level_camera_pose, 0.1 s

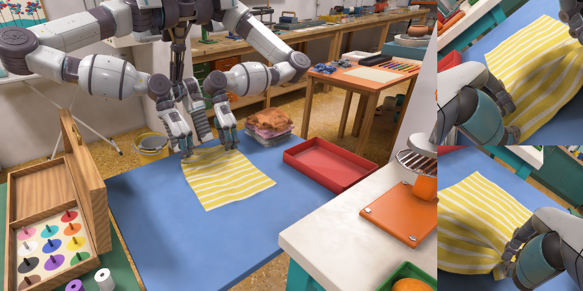R -152 531 843, 0 100 1, 50 1 -86, 0, tips 24 54 149, 32 71 154, 7 66 152. L 4 565 954, 0 100 0, -46 0 89, 25, tips 22 -38 152, 30 -82 154, 6 -84 154. Base. Camera 585, -2 51 86, 100 5 0
R462633461500600501550501414000t500500500i500500500m500500500 L501641489500600500454500589025t500500500i500500500m500500500 B500500500

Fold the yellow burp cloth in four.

Rt501522489i497480491m500495497 L501642489500600500454500589045t499513502i500490501m500493501
